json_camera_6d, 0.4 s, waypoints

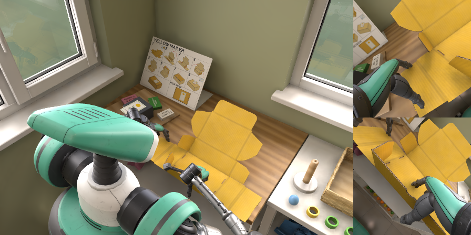R 75 288 1266, -1 77 64, 39 -59 71, 95, tips 15 -8 123, 23 101 126, 6 103 126, -10 40 67, -21 39 60. L -89 130 1437, 5 86 50, -73 37 -57, 96, tips 15 12 123, 24 -106 124, 6 -110 125, -10 -40 66, -21 -39 60. Base. Camera 1886, -1 -74 -67
{"right": {"position": [0.075, 0.288, 1.266], "rotation": [-0.921, -0.253, 0.295, 0.388, -0.585, 0.712], "gripper": 0.095, "thumb": [0.015, -0.008, 0.123], "index": [0.023, 0.101, 0.126], "middle": [0.006, 0.103, 0.126], "ring": [-0.010, 0.040, 0.067], "little": [-0.021, 0.039, 0.060]}, "left": {"position": [-0.089, 0.130, 1.437], "rotation": [0.677, 0.345, -0.650, -0.735, 0.371, -0.568], "gripper": 0.096, "thumb": [0.015, 0.012, 0.123], "index": [0.024, -0.106, 0.124], "middle": [0.006, -0.110, 0.125], "ring": [-0.010, -0.040, 0.066], "little": [-0.021, -0.039, 0.060]}, "base": [0.000, 0.000, 0.000]}

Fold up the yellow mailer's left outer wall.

{"right": {"position": [0.075, 0.295, 1.270], "rotation": [-0.921, -0.256, 0.294, 0.390, -0.564, 0.728], "gripper": 0.093, "thumb": [0.015, -0.008, 0.123], "index": [0.024, 0.106, 0.124], "middle": [0.006, 0.099, 0.127], "ring": [-0.010, 0.040, 0.066], "little": [-0.021, 0.039, 0.060]}, "left": {"position": [-0.099, 0.119, 1.420], "rotation": [0.735, 0.298, -0.609, -0.676, 0.394, -0.623], "gripper": 0.096, "thumb": [0.015, 0.012, 0.123], "index": [0.023, -0.106, 0.124], "middle": [0.007, -0.103, 0.126], "ring": [-0.010, -0.040, 0.066], "little": [-0.022, -0.040, 0.060]}, "base": [0.000, 0.000, 0.000]}
